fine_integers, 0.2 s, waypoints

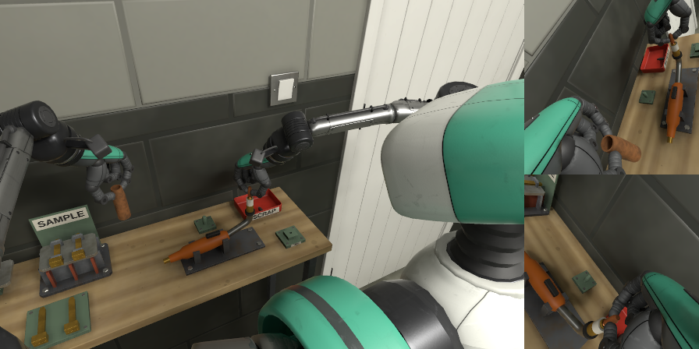R 519 66 151, -2 4 -100, 92 39 0, 0, tips 18 35 106, 19 55 108, 6 45 63, -10 43 56, -22 41 51. L 528 350 242, 0 0 -100, -70 72 0, 8, tips 18 -31 108, 18 -63 109, 6 -45 63, -10 -43 56, -22 -42 51. Base. Camera -53 342 639, 73 -39 -56, -47 -88 1
51907,6576,15093,-17081,-25858,-368,0,1797,3514,10571,1863,5533,10792,641,4482,6306,-999,4340,5578,-2170,4147,5082,52772,35050,24200,11805,-29081,-4,815,1807,-3100,10774,1762,-6343,10945,640,-4487,6274,-1039,-4301,5562,-2191,-4154,5076,0,0,0

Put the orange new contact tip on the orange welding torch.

51617,6424,14952,-23584,-20352,-125,5,1976,4229,10248,2006,4725,10401,641,4489,6306,-1012,4368,5555,-2099,4060,5151,52753,35074,24268,11810,-29088,9,0,2025,-5793,8877,2381,-3619,8920,642,-4466,6259,-1059,-4334,5537,-2149,-4150,5075,2,-11,1
